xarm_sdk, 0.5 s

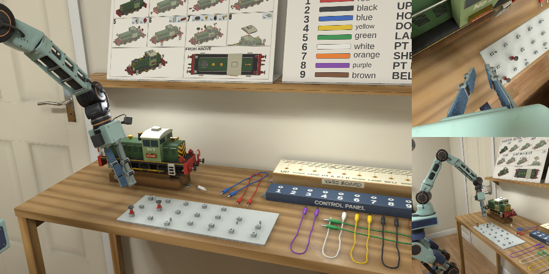R 455 -216 869, -2 -34 -94, -24 -91 33, 29. Base. Camera -535 -928 1376, 87 38 -31, 39 -92 -5
arm.set_servo_cartesian([455.0, -215.6, 869.2, 160.5, -3.5, -13.4])
arm.set_gripper_position(179)
base.move(0.0, 0.0, 0.0)

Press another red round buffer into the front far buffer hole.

arm.set_servo_cartesian([431.6, -297.1, 876.9, 169.0, 11.2, 0.9])
base.move(0.0, -0.1, 0.0)
